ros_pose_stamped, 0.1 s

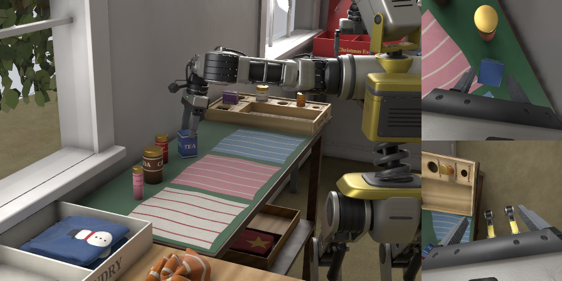R 465 14 272, 0 0 -100, 0 -100 0, 110. L 168 577 84, -8 19 -98, 93 36 0, 67. Base. Camera -1559 476 678, 94 2 -34, 2 -100 1
right_pose: {position: {x: 0.4652, y: 0.0136, z: 0.2715}, orientation: {x: -1.000, y: 0.000, z: 0.000, w: 0.000}}
right_gripper: {position: 0.1100}
left_pose: {position: {x: 0.1678, y: 0.5772, z: 0.0843}, orientation: {x: -0.563, y: -0.820, z: -0.058, w: 0.087}}
left_gripper: {position: 0.0670}
base: {forward: 0.0000, left: 0.0000, turn_left: 0.000}

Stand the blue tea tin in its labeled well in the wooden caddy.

left_pose: {position: {x: 0.1670, y: 0.5795, z: 0.0719}, orientation: {x: -0.563, y: -0.820, z: -0.059, w: 0.086}}
left_gripper: {position: 0.0630}
